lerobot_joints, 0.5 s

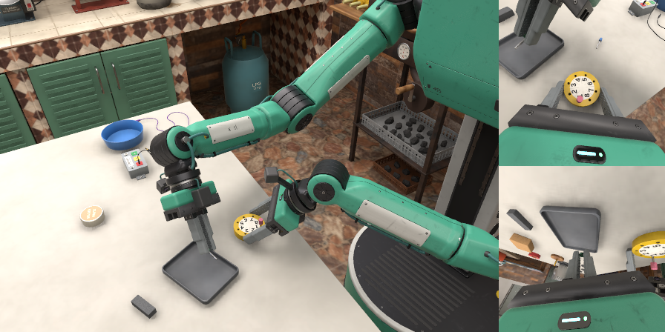R joints 56 7 -20 53 -121 89 84, 791 -95 56, 11 65 -75, -90 -26 -35, 8. L joints 44 8 -56 89 -150 61 15, 664 -116 18, 52 -52 -68, -71 -71 0, 69. Torso joints 584. Camera 1008 416 686, -42 -66 -62, -82 57 -5
{"right_j1.pos": 55.5, "right_j2.pos": 7.3, "right_j3.pos": -19.7, "right_j4.pos": 53.5, "right_j5.pos": -121.1, "right_j6.pos": 88.6, "right_j7.pos": 83.7, "right_grip.pos": 8, "left_j1.pos": 44.3, "left_j2.pos": 8.4, "left_j3.pos": -56.0, "left_j4.pos": 89.3, "left_j5.pos": -149.8, "left_j6.pos": 61.1, "left_j7.pos": 15.0, "left_grip.pos": 63, "t1.pos": 584.0}

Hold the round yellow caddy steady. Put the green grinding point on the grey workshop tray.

{"right_j1.pos": 56.9, "right_j2.pos": 4.1, "right_j3.pos": -15.7, "right_j4.pos": 46.0, "right_j5.pos": -125.3, "right_j6.pos": 86.2, "right_j7.pos": 105.6, "right_grip.pos": 6, "left_j1.pos": 44.3, "left_j2.pos": 8.4, "left_j3.pos": -56.0, "left_j4.pos": 89.2, "left_j5.pos": -149.9, "left_j6.pos": 61.1, "left_j7.pos": 15.0, "left_grip.pos": 59, "t1.pos": 584.2}
